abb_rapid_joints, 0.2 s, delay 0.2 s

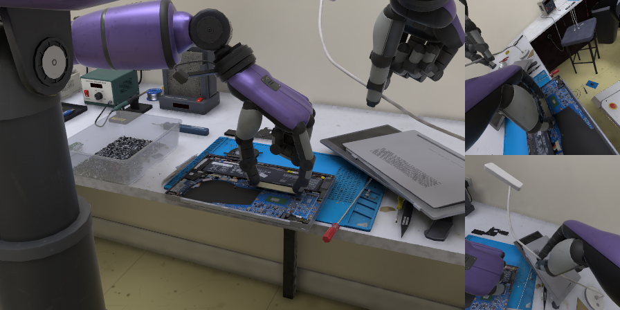R joints 38 58 -54 132 33 -75 84, 626 -286 237, 2 30 -95, 98 -21 -5, 0, tips 24 71 217, 30 93 219, 11 79 110, -18 75 98, -39 73 89. L joints 43 16 -71 93 60 -60 -26, 552 -109 47, 0 0 -100, 0 100 0, 47, tips 27 -31 218, 27 -130 220, 11 -79 110, -18 -74 98, -39 -74 89. Torso joints 609. Camera -357 -435 577, 81 38 -44, 41 -91 -3
T_ROB_R: MoveAbsJ [38.0,58.3,-54.2,131.9,32.7,-74.7,83.7], vmax, fine, tool0;
T_ROB_R: g_MoveTo 0.0;
T_ROB_R: Set_thumb [23.5,71.1,217.3];
T_ROB_R: Set_index [29.7,92.6,219.2];
T_ROB_R: Set_middle [11.4,78.6,109.9];
T_ROB_R: Set_ring [-17.9,74.6,98.1];
T_ROB_R: Set_little [-38.7,73.3,89.2];
T_ROB_L: MoveAbsJ [43.5,16.1,-71.1,93.4,59.8,-59.8,-25.9], vmax, fine, tool0;
T_ROB_L: g_MoveTo 47.0;
T_ROB_L: Set_thumb [26.7,-31.1,217.8];
T_ROB_L: Set_index [26.6,-129.7,219.6];
T_ROB_L: Set_middle [11.3,-78.8,109.6];
T_ROB_L: Set_ring [-17.8,-74.4,98.3];
T_ROB_L: Set_little [-38.9,-73.7,89.1];
Set_torso [609.2];

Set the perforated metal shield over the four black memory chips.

T_ROB_R: MoveAbsJ [38.0,58.4,-54.1,131.9,32.8,-74.6,83.6], vmax, fine, tool0;
T_ROB_R: Set_thumb [23.4,81.0,214.3];
T_ROB_R: Set_index [31.0,82.9,215.9];
T_ROB_R: Set_middle [11.4,78.5,109.9];
T_ROB_R: Set_ring [-18.4,75.2,97.4];
T_ROB_R: Set_little [-37.4,72.5,89.7];
T_ROB_L: MoveAbsJ [43.3,16.0,-71.2,93.1,59.9,-59.5,-26.3], vmax, fine, tool0;
T_ROB_L: g_MoveTo 31.9;
T_ROB_L: Set_thumb [27.2,-40.2,216.7];
T_ROB_L: Set_index [27.2,-121.2,218.2];
T_ROB_L: Set_middle [11.3,-78.9,109.7];
T_ROB_L: Set_ring [-18.1,-74.9,97.8];
T_ROB_L: Set_little [-38.1,-73.7,89.2];
